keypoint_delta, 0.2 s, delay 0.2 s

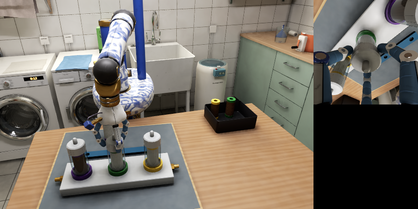R -149 483 640, 0 100 -1, -40 1 92, 57, tips 0 -37 146, 34 14 146, -29 21 146. Base. Camera 1507, -1 47 88, 100 2 0

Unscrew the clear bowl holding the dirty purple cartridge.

R500484500511499484489499515t500491501i506508501m490503501 B500500500
